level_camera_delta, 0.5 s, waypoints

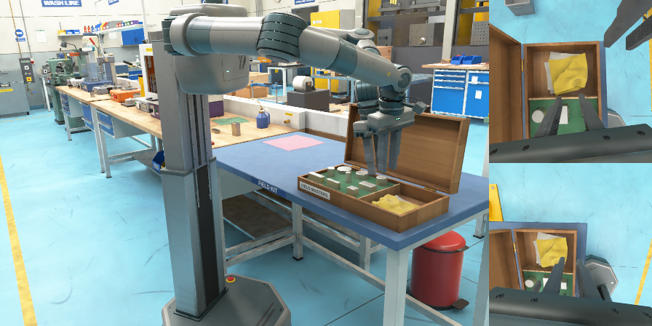R 394 377 1113, 3 99 13, -90 8 -42, 27. L 407 432 1251, 11 98 -14, -78 -1 -63, 39. Base. Camera 566, -2 30 96, 100 5 0

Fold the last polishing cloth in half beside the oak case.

R439512559496540505508 L464493579503458508505
